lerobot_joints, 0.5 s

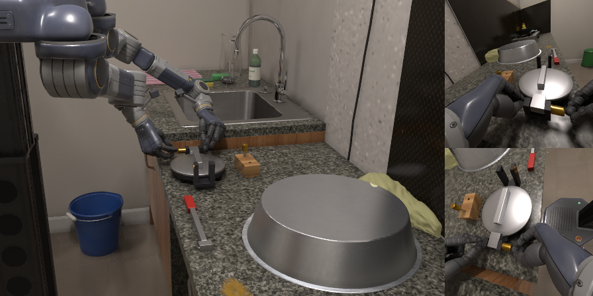R joints -76 70 -89 15 50 -85 -147, 296 329 41, 67 41 -61, 2 -84 -54, 0, tips 13 42 124, 23 47 124, 6 52 124, -10 41 61, -22 41 55. L joints 73 75 -121 59 -24 73 92, 407 331 45, -23 -47 -85, -57 77 -27, 0, tips 16 -47 122, 23 -51 126, 6 -46 124, -10 -43 56, -22 -41 51. Torso joints 640. Base. Camera 214 -1152 617, 15 92 -36, 99 -16 1
{"right_j1.pos": -75.8, "right_j2.pos": 70.0, "right_j3.pos": -88.7, "right_j4.pos": 15.1, "right_j5.pos": 49.9, "right_j6.pos": -85.2, "right_j7.pos": -147.1, "right_grip.pos": 0, "right_thumb_x.pos": 13.4, "right_thumb_y.pos": 41.5, "right_thumb_z.pos": 123.6, "right_index_x.pos": 23.1, "right_index_y.pos": 47.5, "right_index_z.pos": 123.8, "right_middle_x.pos": 6.2, "right_middle_y.pos": 52.2, "right_middle_z.pos": 124.4, "right_ring_x.pos": -9.7, "right_ring_y.pos": 41.1, "right_ring_z.pos": 60.5, "right_little_x.pos": -21.6, "right_little_y.pos": 40.7, "right_little_z.pos": 54.6, "left_j1.pos": 72.7, "left_j2.pos": 75.2, "left_j3.pos": -120.9, "left_j4.pos": 59.1, "left_j5.pos": -24.0, "left_j6.pos": 72.7, "left_j7.pos": 91.8, "left_grip.pos": 0, "left_thumb_x.pos": 16.1, "left_thumb_y.pos": -47.3, "left_thumb_z.pos": 121.7, "left_index_x.pos": 23.4, "left_index_y.pos": -51.4, "left_index_z.pos": 126.1, "left_middle_x.pos": 6.4, "left_middle_y.pos": -46.3, "left_middle_z.pos": 123.9, "left_ring_x.pos": -10.0, "left_ring_y.pos": -43.0, "left_ring_z.pos": 56.0, "left_little_x.pos": -22.0, "left_little_y.pos": -41.5, "left_little_z.pos": 51.1, "t1.pos": 640.4, "forward.pos": 0.0, "left.pos": 0.0, "turn_left.pos": 0.0}

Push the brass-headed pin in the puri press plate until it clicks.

{"right_j1.pos": -76.0, "right_j2.pos": 69.8, "right_j3.pos": -88.6, "right_j4.pos": 15.7, "right_j5.pos": 49.2, "right_j6.pos": -85.8, "right_j7.pos": -145.9, "right_grip.pos": 0, "right_thumb_x.pos": 15.2, "right_thumb_y.pos": 45.4, "right_thumb_z.pos": 122.1, "right_index_x.pos": 24.3, "right_index_y.pos": 50.5, "right_index_z.pos": 125.0, "right_middle_x.pos": 6.1, "right_middle_y.pos": 51.6, "right_middle_z.pos": 124.2, "right_ring_x.pos": -10.1, "right_ring_y.pos": 41.8, "right_ring_z.pos": 60.2, "right_little_x.pos": -21.3, "right_little_y.pos": 40.7, "right_little_z.pos": 54.6, "left_j1.pos": 70.6, "left_j2.pos": 74.7, "left_j3.pos": -120.6, "left_j4.pos": 56.9, "left_j5.pos": -23.9, "left_j6.pos": 74.3, "left_j7.pos": 92.2, "left_grip.pos": 0, "left_thumb_x.pos": 18.0, "left_thumb_y.pos": -64.4, "left_thumb_z.pos": 113.7, "left_index_x.pos": 19.4, "left_index_y.pos": -36.3, "left_index_z.pos": 119.8, "left_middle_x.pos": 5.0, "left_middle_y.pos": -37.3, "left_middle_z.pos": 118.9, "left_ring_x.pos": -10.1, "left_ring_y.pos": -43.2, "left_ring_z.pos": 55.7, "left_little_x.pos": -21.6, "left_little_y.pos": -41.5, "left_little_z.pos": 51.1, "t1.pos": 640.5, "forward.pos": 0.0, "left.pos": 0.0, "turn_left.pos": 0.0}
